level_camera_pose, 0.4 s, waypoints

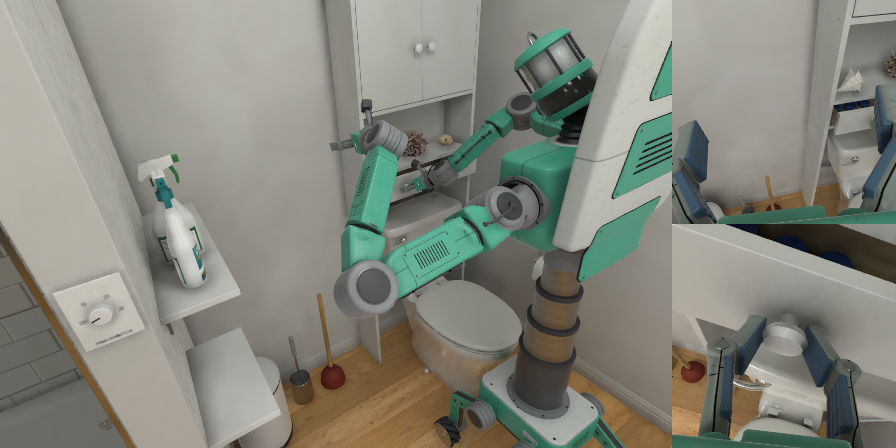R 227 604 1407, -53 50 69, 79 0 61, 31. L 23 264 1011, -29 16 94, 93 -18 32, 116. Base. Camera 1602, -5 46 88, 99 11 0
R557651602447550569579500561031 L506566503471516594593482532116 B500500500

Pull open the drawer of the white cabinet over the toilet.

R564651588447550569579500561016
